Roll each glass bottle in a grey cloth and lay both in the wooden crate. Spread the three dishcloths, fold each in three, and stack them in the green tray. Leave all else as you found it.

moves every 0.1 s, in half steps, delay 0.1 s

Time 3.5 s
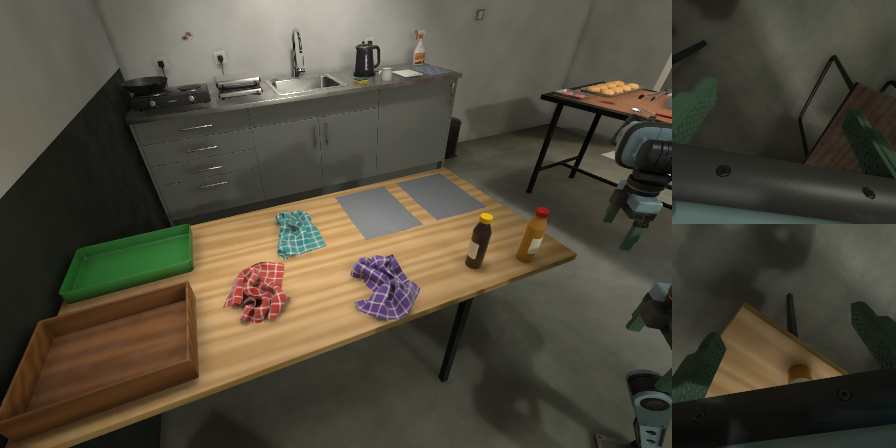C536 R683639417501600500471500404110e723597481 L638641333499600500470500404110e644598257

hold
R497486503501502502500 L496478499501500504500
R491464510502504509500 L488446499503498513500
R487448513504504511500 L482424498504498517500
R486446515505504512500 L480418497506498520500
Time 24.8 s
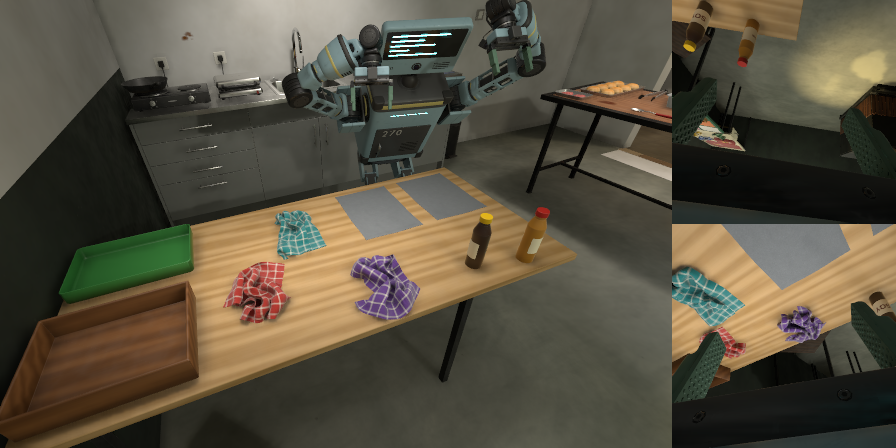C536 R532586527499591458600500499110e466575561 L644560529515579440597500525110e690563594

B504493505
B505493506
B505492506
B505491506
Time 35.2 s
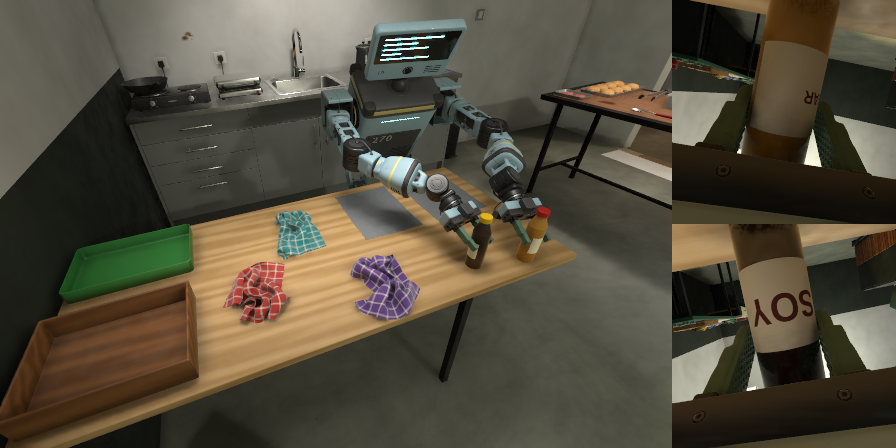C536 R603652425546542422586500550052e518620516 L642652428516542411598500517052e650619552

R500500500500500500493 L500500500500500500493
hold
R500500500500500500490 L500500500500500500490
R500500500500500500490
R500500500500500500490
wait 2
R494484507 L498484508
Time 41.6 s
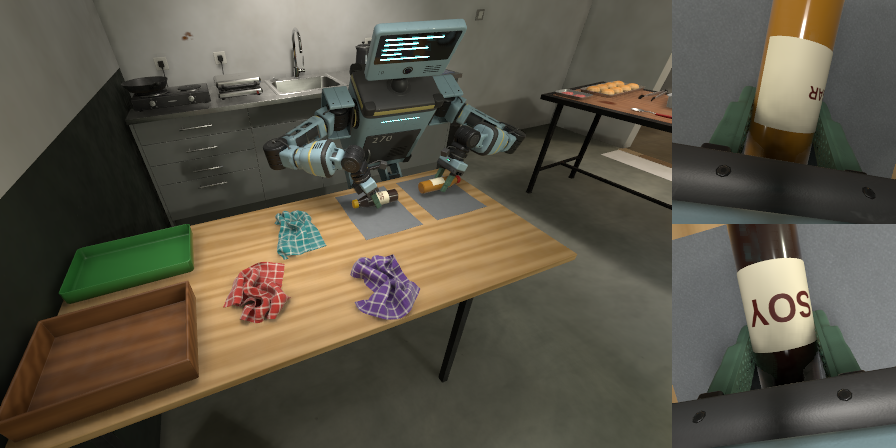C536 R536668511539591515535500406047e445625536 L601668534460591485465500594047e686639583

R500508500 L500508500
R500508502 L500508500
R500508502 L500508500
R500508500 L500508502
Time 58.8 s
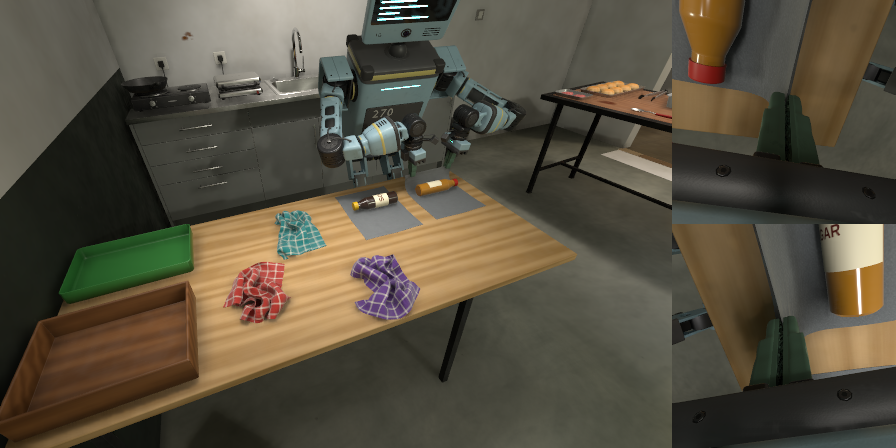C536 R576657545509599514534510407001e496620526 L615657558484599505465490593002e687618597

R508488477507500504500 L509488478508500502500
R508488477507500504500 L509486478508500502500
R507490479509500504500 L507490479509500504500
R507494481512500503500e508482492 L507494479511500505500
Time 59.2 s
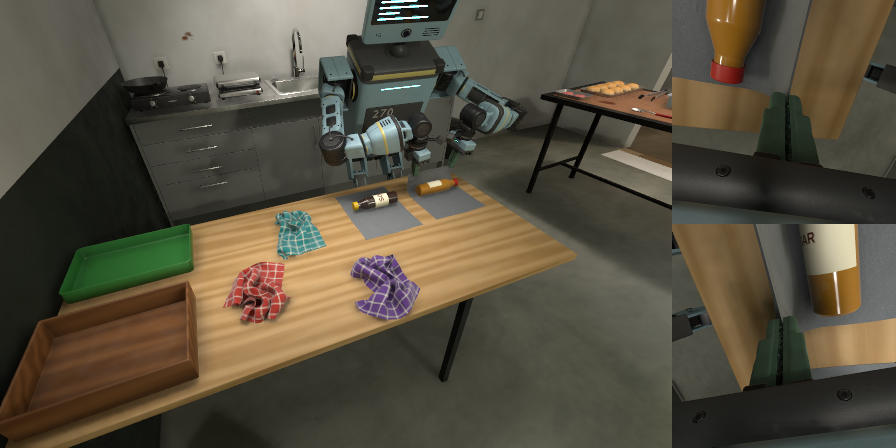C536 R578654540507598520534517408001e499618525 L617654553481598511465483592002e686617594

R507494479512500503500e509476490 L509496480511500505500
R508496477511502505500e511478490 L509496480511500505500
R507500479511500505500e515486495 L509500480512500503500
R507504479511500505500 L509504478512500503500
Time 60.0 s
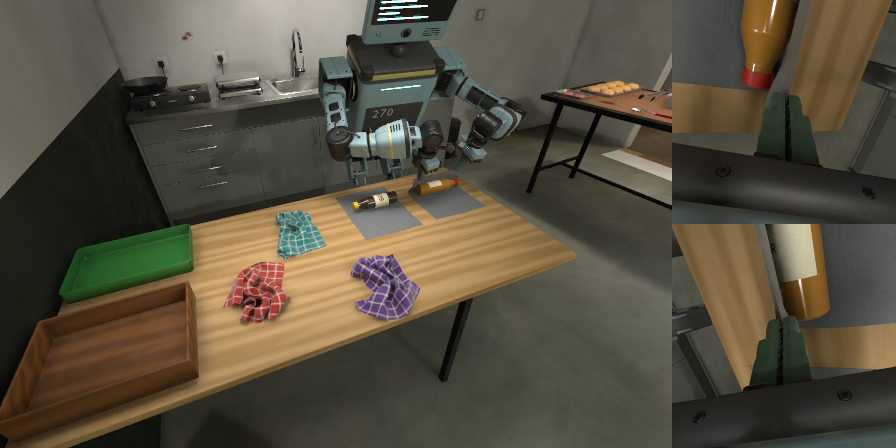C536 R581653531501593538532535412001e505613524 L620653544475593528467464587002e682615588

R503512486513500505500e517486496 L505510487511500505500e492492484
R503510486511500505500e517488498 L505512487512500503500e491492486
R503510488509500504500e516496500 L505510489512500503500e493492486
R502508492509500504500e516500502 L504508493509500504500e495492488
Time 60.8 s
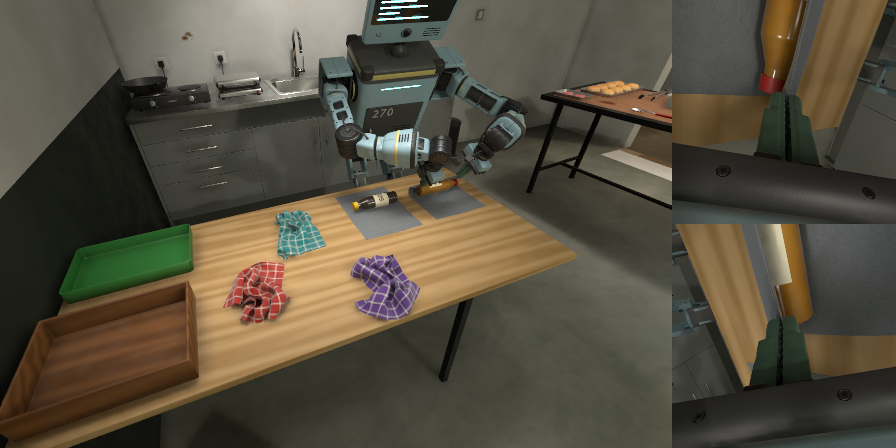C536 R583658526496585552530551419001e513611524 L622658539469585543470449580002e679612582

R503502488503500503500 L505502489504500501500
R503502488e511488498 L505504489
R502504490502500500500e509484496 L504504491504502501500
R503504488502500500500e511486498 L504504491e496490491
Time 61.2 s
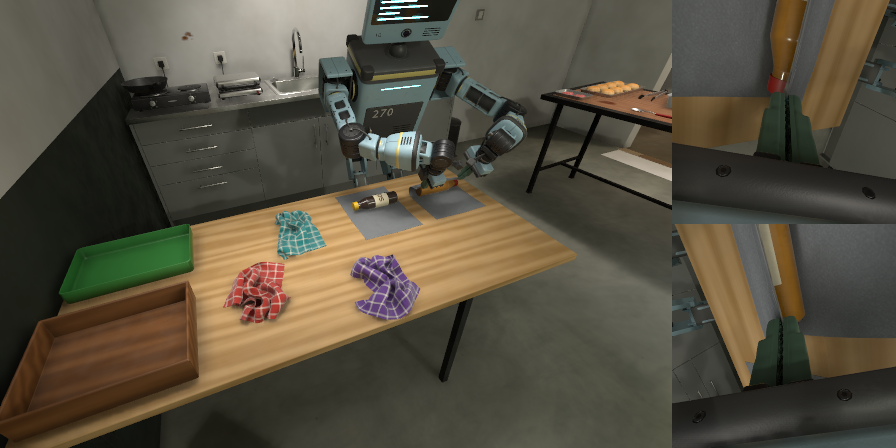C536 R584658524494584555529554421002e516610524 L622658537468584545470446579002e677613581

R503504488504500501500e514492501 L504504491502500500500e498486489
R502504490 L505504489502500500500e498488491
R502504490501500502500 L504504491504500501500e494494490
R502504490503500503500 L504504491504500501500
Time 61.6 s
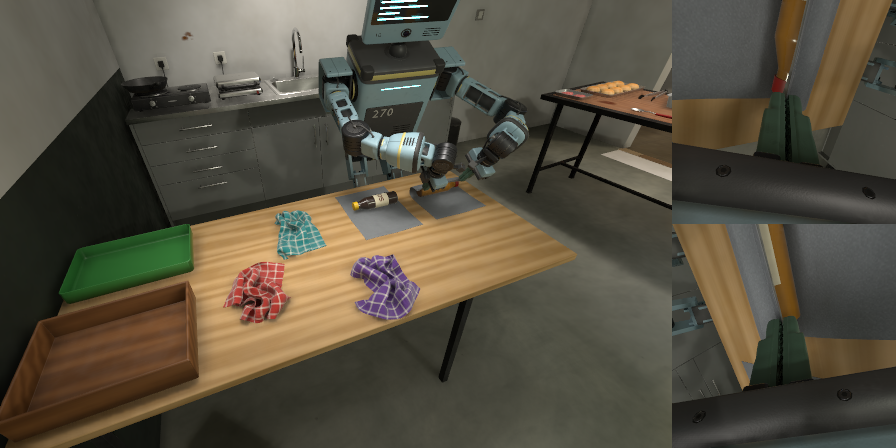C536 R585659522494582556529555422002e518608524 L623659535468582547471445578002e676611578

R502504490 L506504491
R502506490502500500500 L506506491502500500500
R502506490502500500500 L504506491504500501500
R502506490501500502500 L504506491
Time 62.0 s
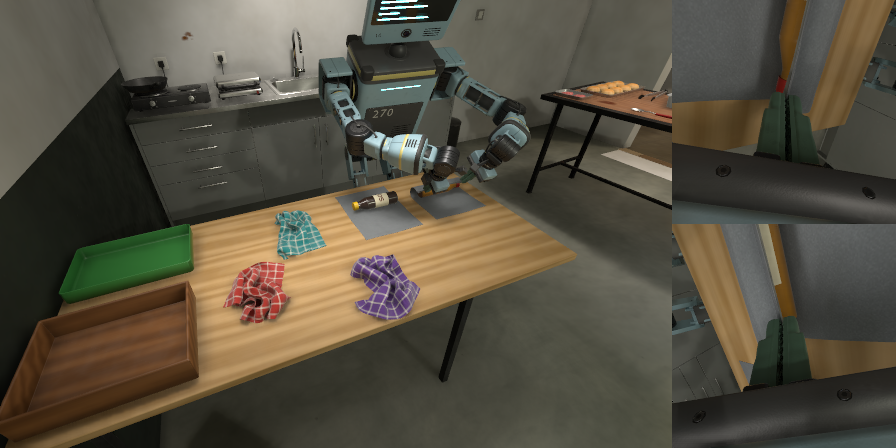C536 R585660520494581558528557423002e521608525 L624660533467581548471443577002e675610577

R502506492 L504506491
R502506492502500500500 L506506493
R500506492502500500500 L504506493502500500500
R500506492 L504506493
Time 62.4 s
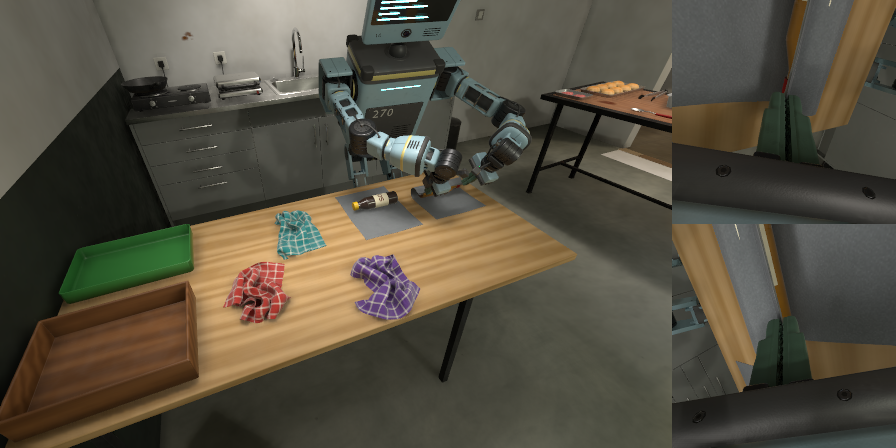C536 R586661518493580559528558424002e524608526 L625661531467580549471442576002e673611575

R499504494
hold
L502500500
hold
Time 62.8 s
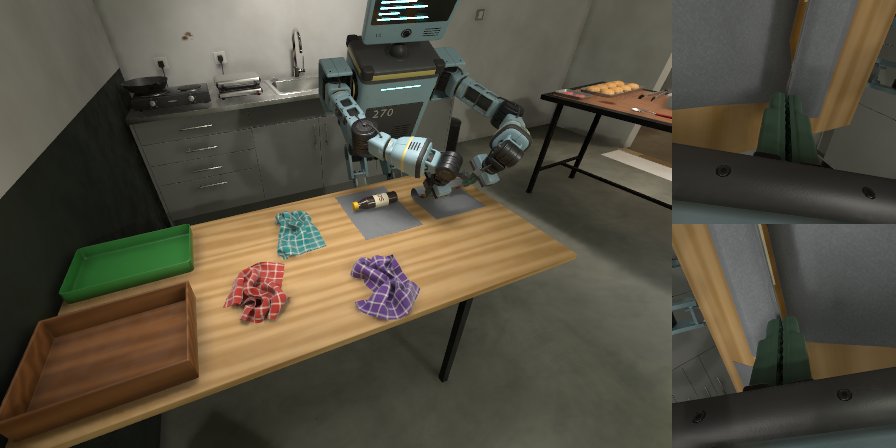C536 R586662517493580560528559424002e526608526 L625662530466580550472441576002e672611575

R499502498
R501506496 L503506497
R501512494 L503512495
R501514494 L503514495
R501514494 L503514495
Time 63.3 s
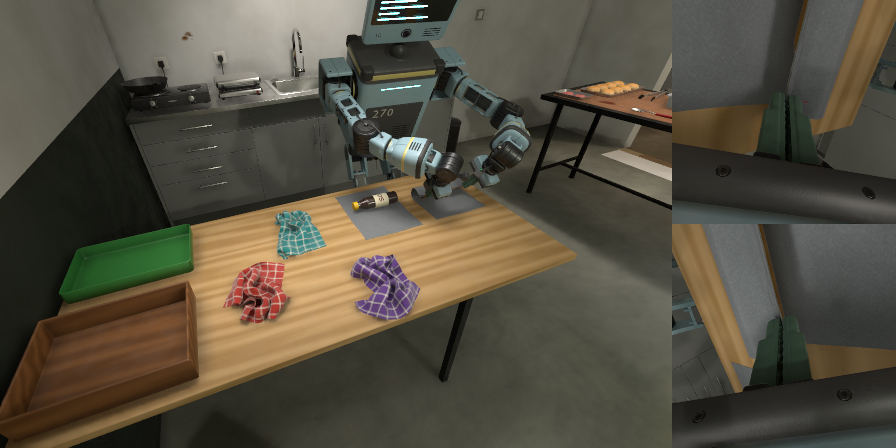C536 R587663516493580560528559424002e527608527 L625663529466580550472441576002e671611574

R502516492 L501516494
R501514494 L501514494
R501508496 L501508496
hold
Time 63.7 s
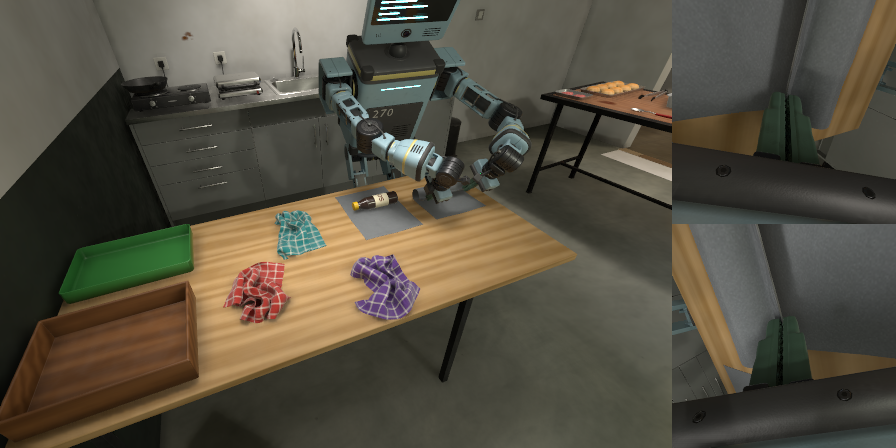C536 R587666515493580560527559424002e530608528 L626666528466580550472441576002e670612573

hold
hold
L502502500
hold
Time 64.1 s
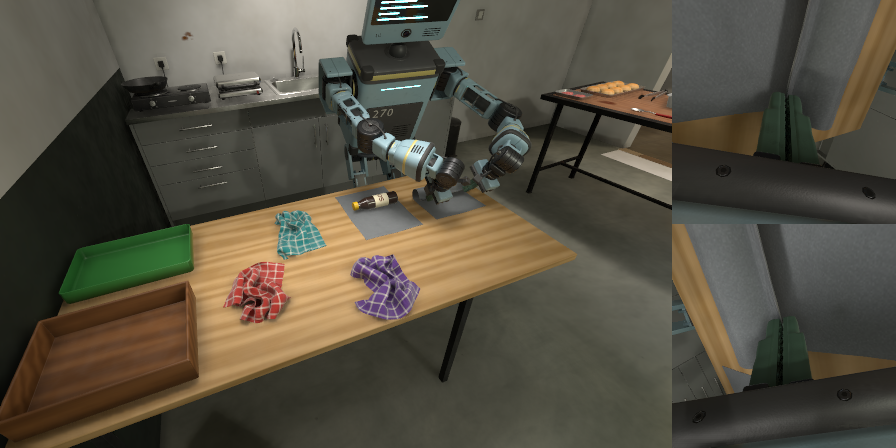C536 R587667515493580559528559424002e531608528 L626667528467580550472441576002e669612573

R500502500500500500520 L500500500500500500520
R500502498 L500500498
R501502494 L503502495
R504502493 L502504492
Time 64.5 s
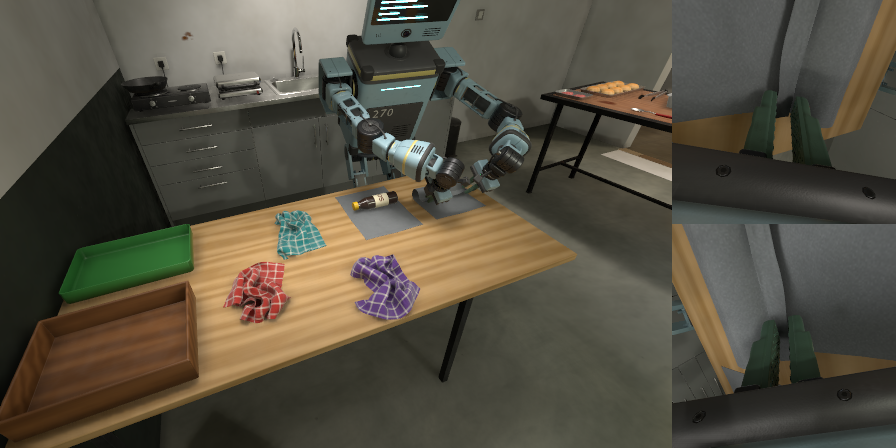C536 R587667514493580559528559424017e531608528 L626667528466580550472441576021e669612573

R504504493 L502504492
R504500493 L502498492
R502492492 L504492491
R502488492 L502490490
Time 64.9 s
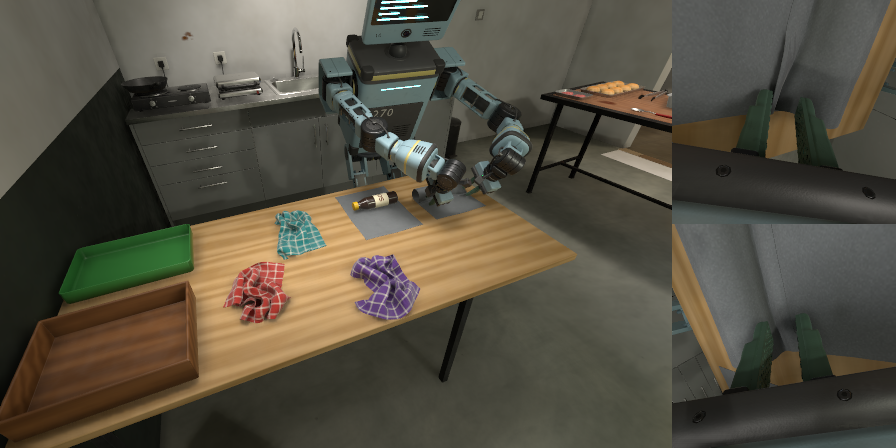C536 R588667513493580560528559424022e535607530 L627667526467580550472441576022e668612572

R504488493 L502488492
R505482489 L505482489
R506474483 L508474483
R506474483e579468539 L507472481
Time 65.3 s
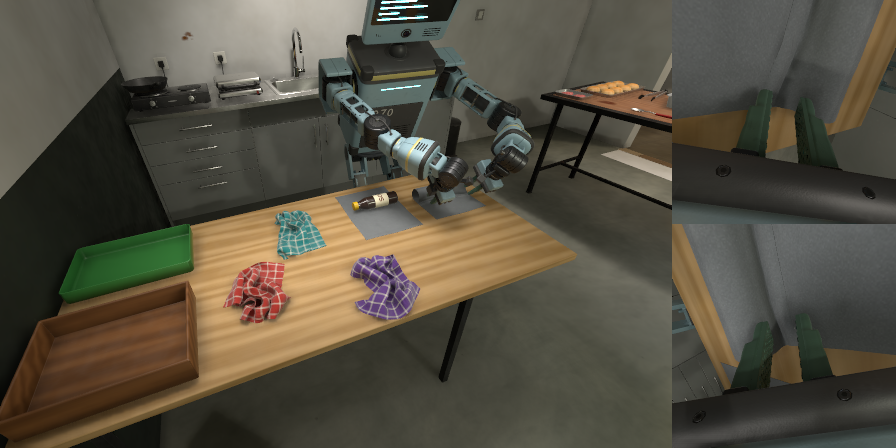C536 R589664511493580560528559424022e538605531 L627665524467580550472441576022e667611571

R502482490e574472542 L507472481e494470482
R501494502e538488523 L506478485e495470486
Re507500504
L499498498
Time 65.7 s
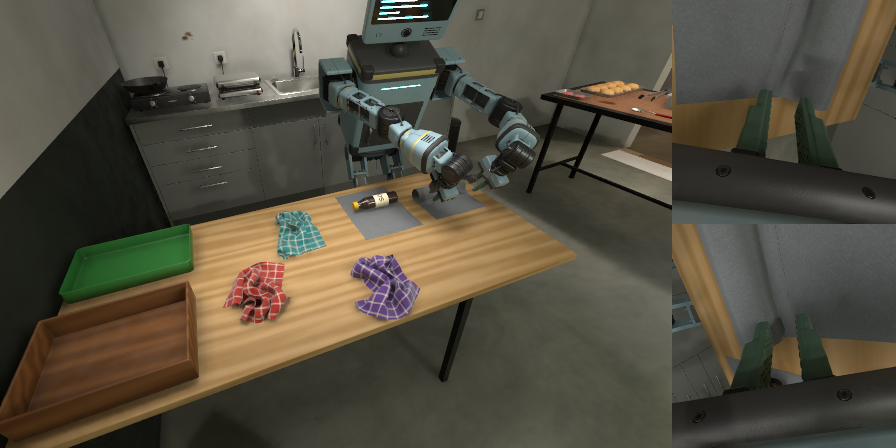C536 R590661509493580560528559424022e550600537 L629659520466580550472441576022e665605568

hold
R500500500
R499500498500500500508e479504485 L500498502498502500538
R495500495498500500500e439512461 L495496503496506501500
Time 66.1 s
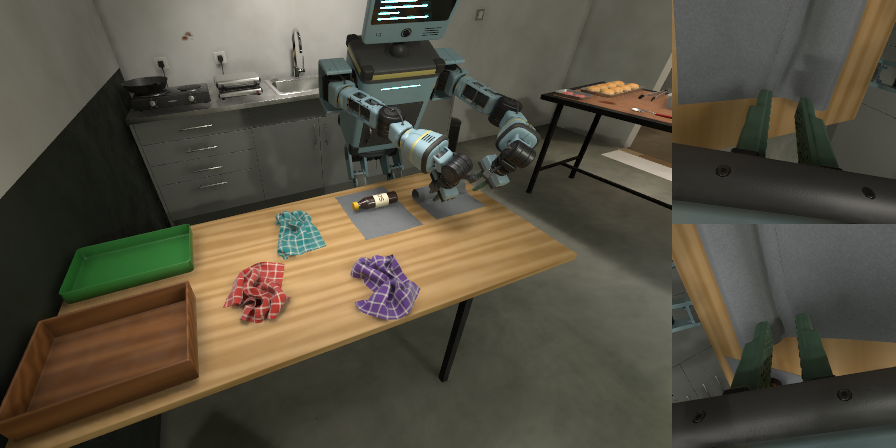C536 R590661509493580560528559424022e550600537 L629659520467580550472441576022e665605567

R488494499494500499500e408518445 L493494504494508501500
R483488502493500496500e408514453 L491494504494508501500
R482488506495500497500e433508470 L490494506494508501500
R486492505497500497500 L490496506494508501500
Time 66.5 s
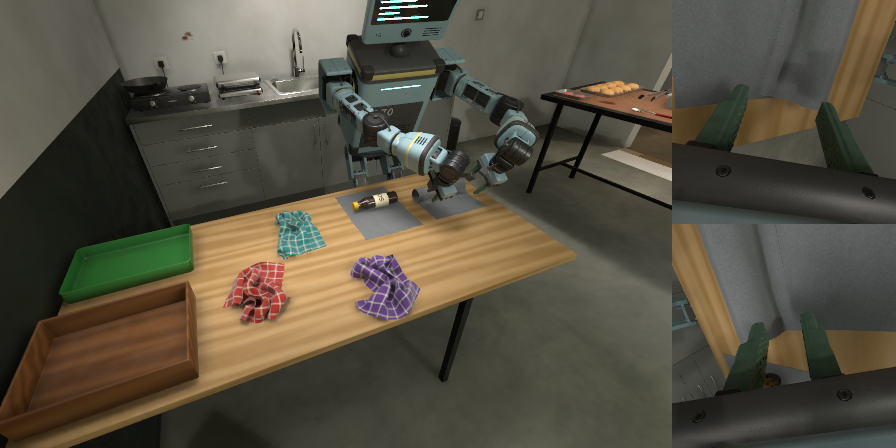C536 R587659508494582556528556422030e534603528 L627657521469582548476444579060e667604568

R483488502495500497500 L490492506491510502500
R471482501489500495500 L483486510485518503500
R460476503485500494500 L476482515481526504500
R454472503483498494500 L472480514479528503500
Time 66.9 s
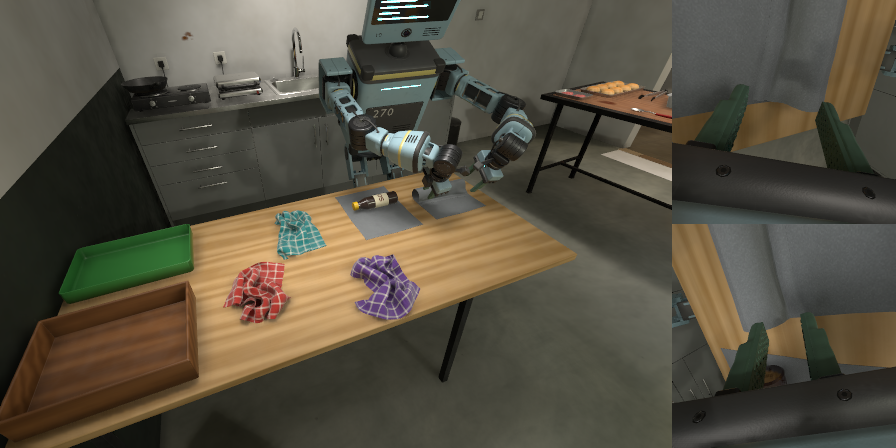C536 R583657509496585552530551419030e521603524 L625656522472585545484450585060e669604570

R455472506483498494500 L474480514479526503500
R455474506483500494500 L474482512479526503500
R455478508485500494500 L474486512481528504500
R453482509489500495500 L477492511483530502500
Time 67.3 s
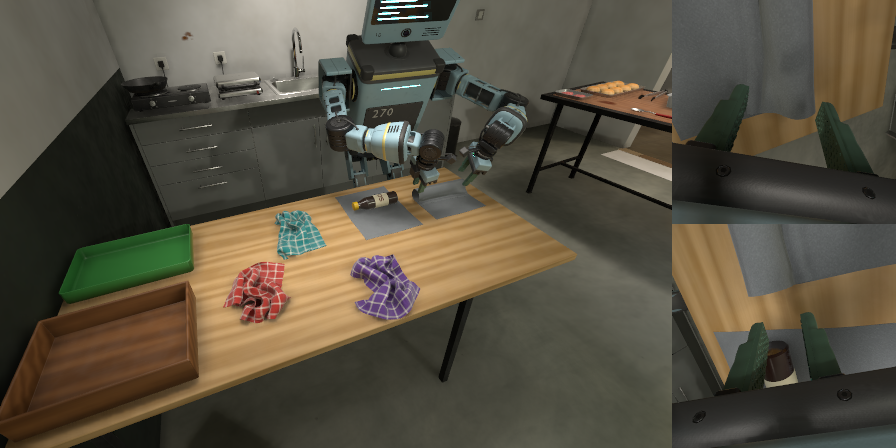C536 R573651510500592540532538413030e503602520 L619652525478591535503464593060e672602572

R450484511491500496500 L479498509487532501500
R449488515491500496500 L479502509489534502500
R447490516490500498500 L479504509487534501500
R449492517490500498500 L482504508488534499500
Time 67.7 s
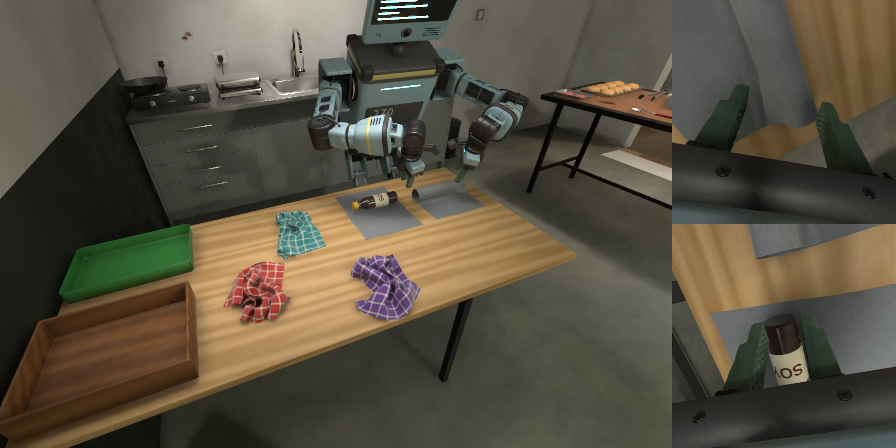C536 R562647512503595531533529410030e488601521 L614651528485594530527475593060e672601571

R449490515493500496500 L482504508488534499500
R447490514493498496500 L480504507487532501500
R447490514490498498500 L480504506487532501500
R449490515490500498500 L480504507490534500500
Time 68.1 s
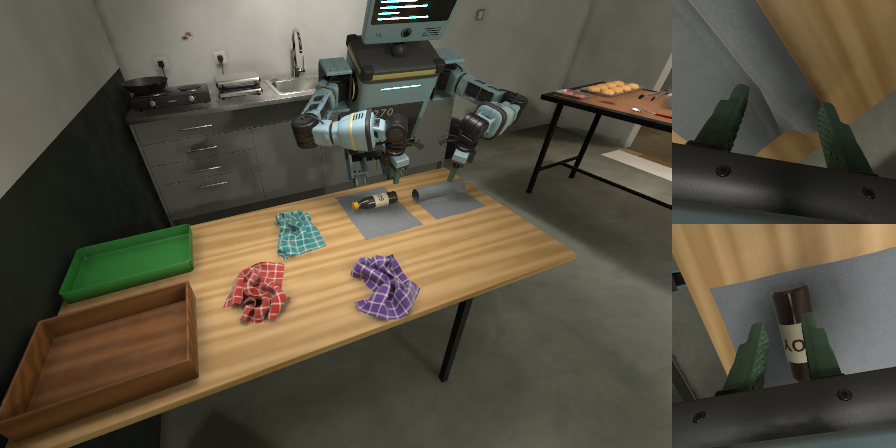C536 R551645515506597525534521409030e474600524 L610651529492597523549484586060e671601570

R449490515491500496500 L480504507488534499500
R449490515491500496500 L480504506487532501500
R449490515492500498500 L478504505487532501500
R449490515492500498500 L478504507488534499500
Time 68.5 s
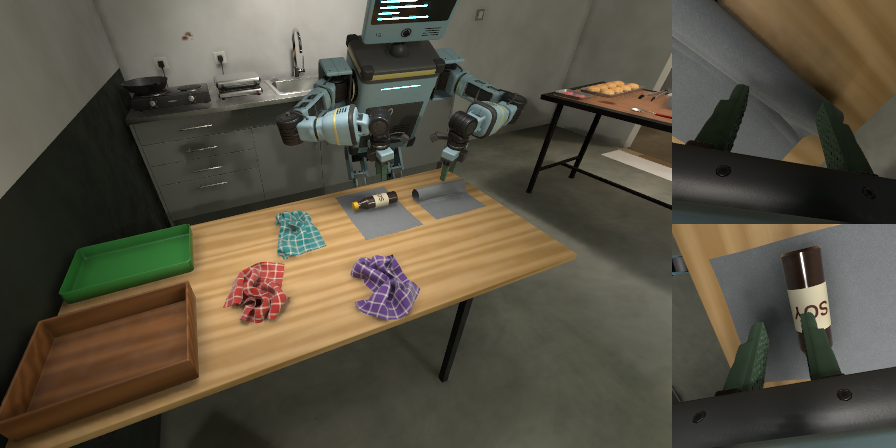C536 R540643518508598517535513407030e461598529 L606652531497599516569491572060e669601569

R447490514491500496500 L478504507488534499500
R447490516491500496500 L480504507489532502500
R449490515490500498500 L480506506489532502500
R456492512490500498500 L483510504487532501500
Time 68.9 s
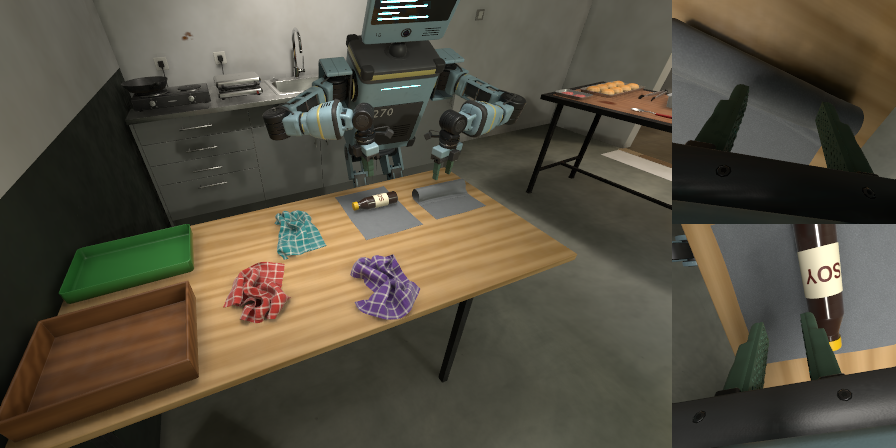C536 R528641522511599510535506406030e448596537 L601653532500600507585496553060e668601568

R463492510493500496500 L485514505490530500500
R473494508 L489524504494518499500
R485498505 L493526502
L498518501
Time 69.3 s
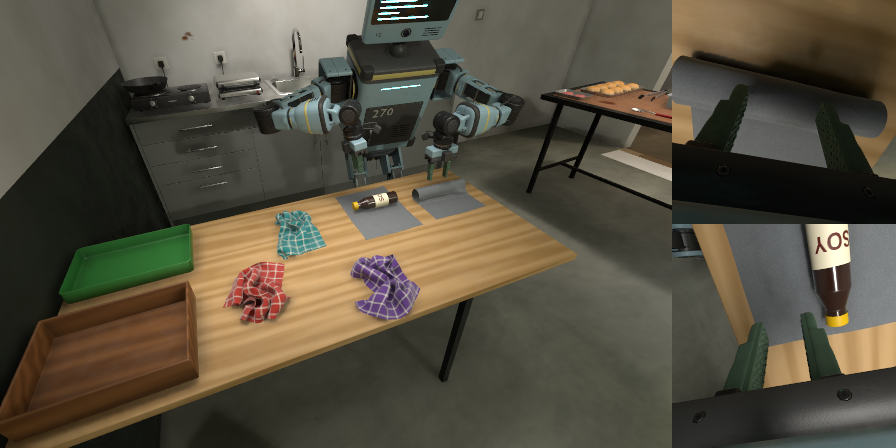C536 R520639524513599505535500406030e440594544 L597656533501600500594499535060e667602568

hold
hold
hold
L500500500
L500504500
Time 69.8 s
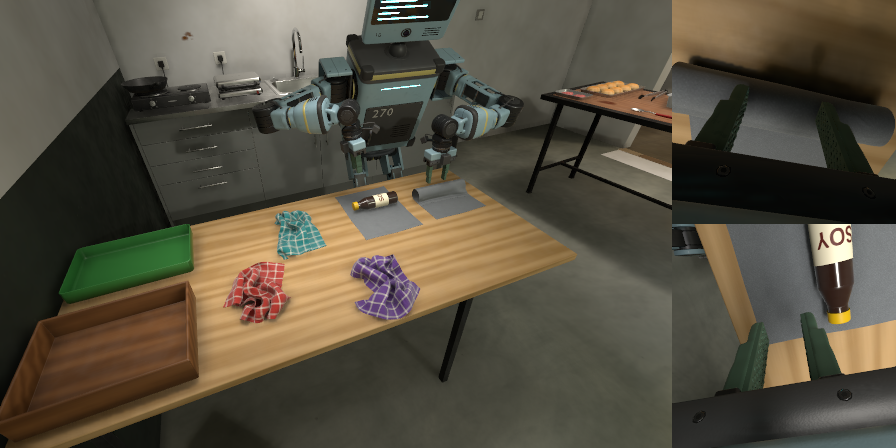C536 R520639524513599505535500406030e439593545 L597659533501600500594499535060e666604568

L500506500
L500506500
L500504500
L500504500
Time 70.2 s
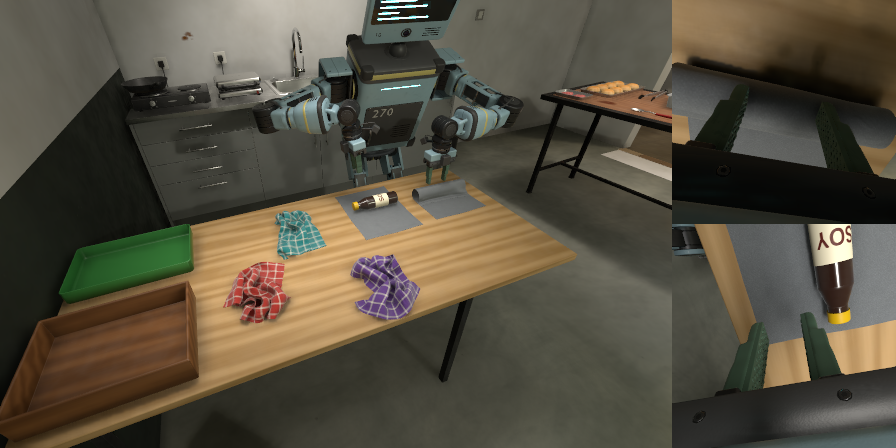C536 R520639524513599505535500406030e439593545 L597660533501600500594499535060e666604568

L504504493
L506502485
L507500479
L508502477
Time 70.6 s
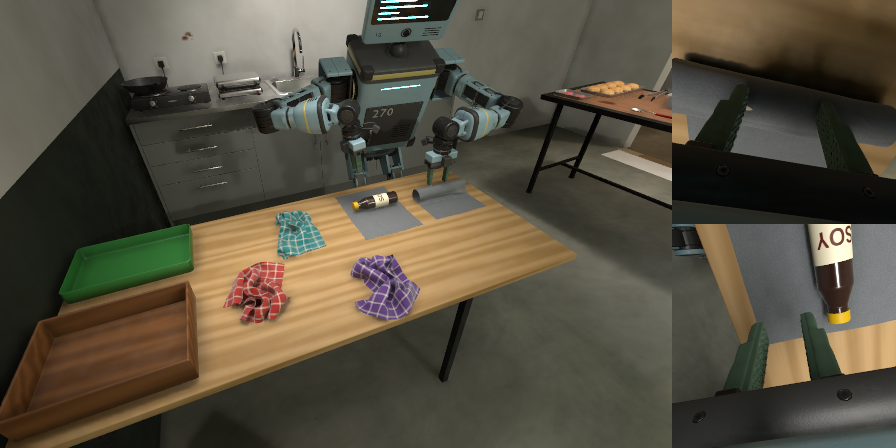C536 R520639524513599505535500406030e439593545 L598660531501600500594499535060e666604568

L509504478
L509504478
L509504478
L509504478
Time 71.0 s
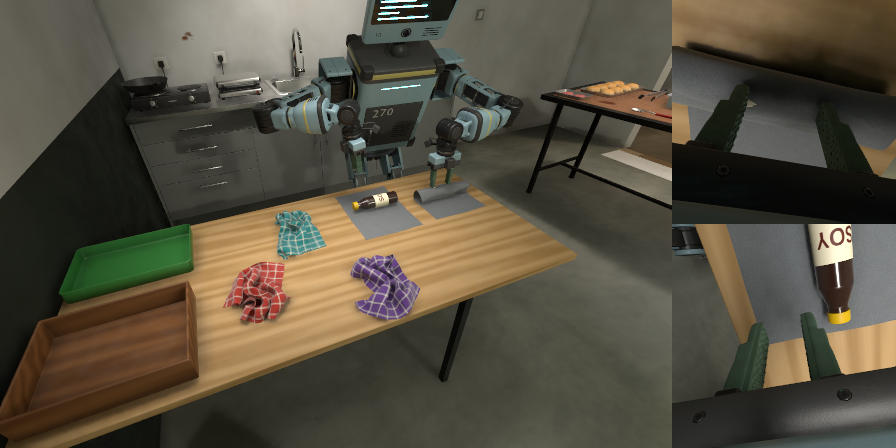C536 R520639524513599505535500406030e439593545 L600660526500600500594500535060e666604567

L509504478500500500500
L509504478
L509504478
L510506476
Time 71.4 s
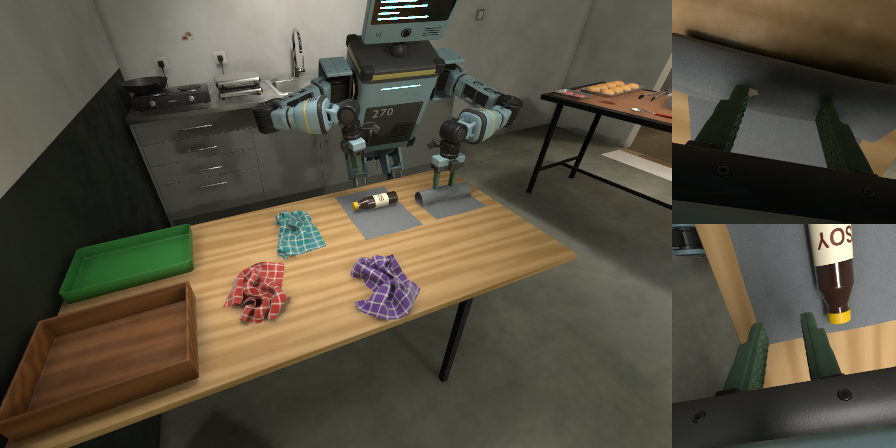C536 R520639524513599505535500406030e439593545 L602660521500600500594500535060e665603567

L510506476
L509506478
L509506478
L509506478
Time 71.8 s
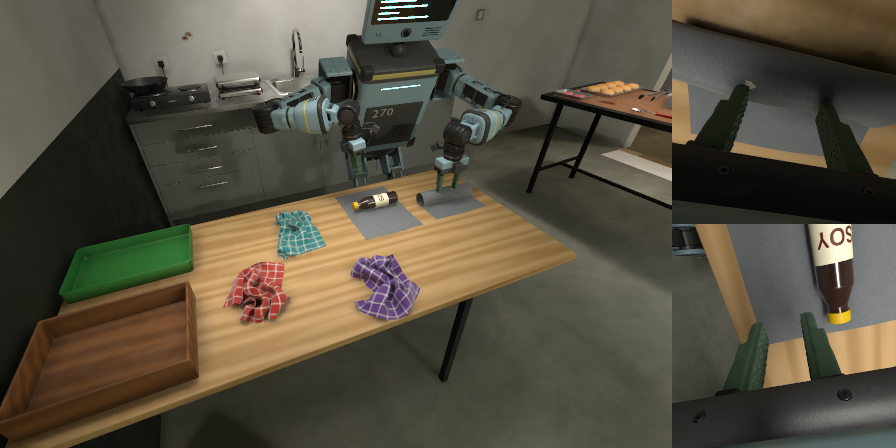C536 R520639524513599505535500406030e439593545 L604660516500600500594500535060e663602565

L509506480
L507506479
L506506485
hold
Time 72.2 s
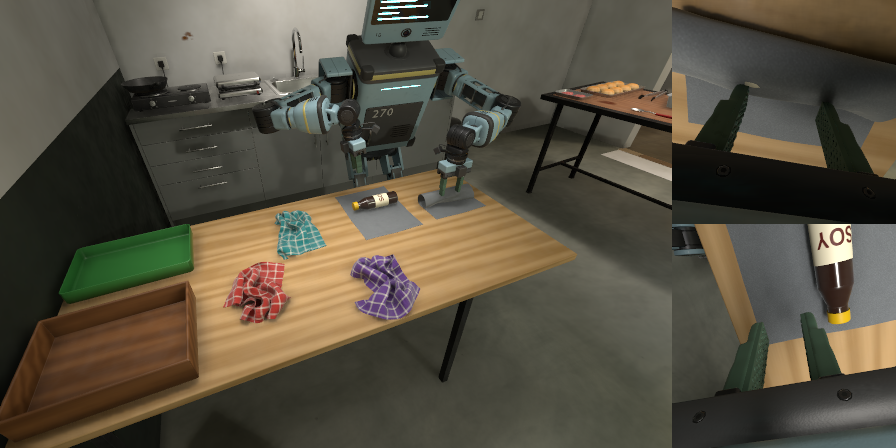C536 R520639524513599505535500406030e439593545 L605661512500600500594500535060e662602565

hold
L500486498
L500474500
L493476513
